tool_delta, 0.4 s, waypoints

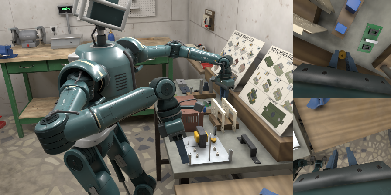R 88 472 681, 28 94 -20, 0 -21 -98, 27. L 396 612 1412, 1 100 0, -34 0 94, 22. Base. Camera 1524, -2 38 92, 100 4 0

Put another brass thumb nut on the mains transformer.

R500500500 L525482409500500472492 B500500500
